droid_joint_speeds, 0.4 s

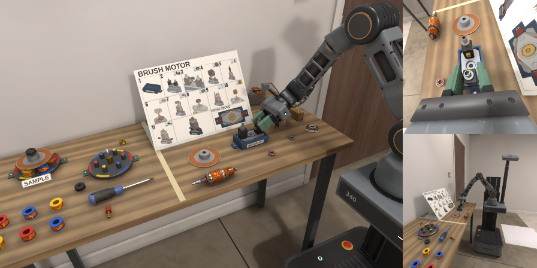R joints 84 35 113 77 61 38, 268 -412 70, 86 1 -52, 0 -100 -2, 30. Torso joints 433. Base. Camera 777 345 634, -29 -78 -56, -92 39 -6

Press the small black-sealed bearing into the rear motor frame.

[0.02, -0.04, 0.01, -0.04, 0.02, 0.04, 0.62, 0.000, 0.000, 0.000, 0.000]
